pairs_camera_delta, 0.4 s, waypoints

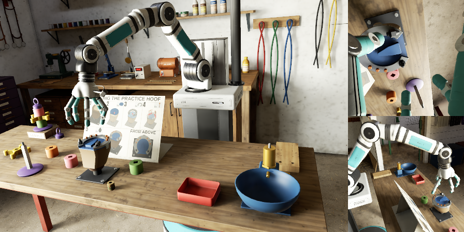R -342 16 1078, -7 98 18, -100 -7 -4, 97, tips 0 -61 147, 110 -36 132, 32 44 147, -32 44 147, -113 -37 129. Base. Camera 596, -9 -94 -33

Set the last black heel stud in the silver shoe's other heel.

position x=+11 y=+14 z=+0 rotation rx=+5.0 ry=-42.9 rz=-12.3 grip=-33 thumb thumb_x=+0 thumb_y=+15 thumb_z=-1 index index_x=+3 index_y=+0 index_z=-3 middle middle_x=-11 middle_y=-15 middle_z=-11 ring ring_x=+11 ring_y=-15 ring_z=-11 little little_x=+0 little_y=+0 little_z=+0 | base forward=+0 left=+0 turn_left=+0.0
